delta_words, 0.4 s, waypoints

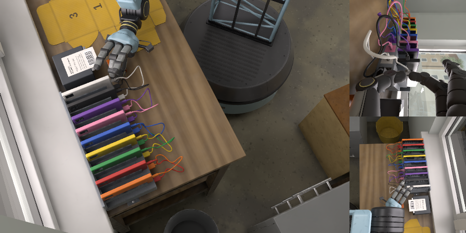R -201 1222 571, -24 3 -97, -5 -100 -2, 4, tips 0 -15 158, 30 95 176, 0 12 161, -30 94 177. Camera 2052, 0 94 34, 100 0 0

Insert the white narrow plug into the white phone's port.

R left 5 up 1 near 3 tipaway 0 close 4t500514491i500500500m500476484r500500500
